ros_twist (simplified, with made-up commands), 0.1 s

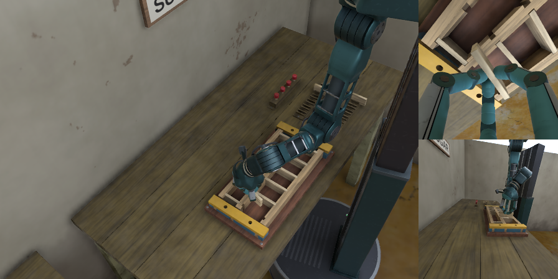R 279 284 116, -4 -9 -100, -100 -2 4, 7, tips 0 -10 150, 15 9 152, -8 5 150. Base. Camera 42 968 1260, 30 -57 -77, -92 -39 -7

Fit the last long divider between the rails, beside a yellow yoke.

twist: {linear: {x: -0.032, y: 0.092, z: -0.024}, angular: {x: 0.03, y: -0.07, z: 0.48}}
gripper: {position: 0.000}
thumb: {thumb_x: 0.000, thumb_y: 0.000, thumb_z: 0.000}
index: {index_x: 0.000, index_y: 0.000, index_z: 0.000}
middle: {middle_x: 0.000, middle_y: 0.000, middle_z: 0.000}
cmd_vel: {linear: {x: 0.000, y: 0.000}, angular: {z: 0.00}}
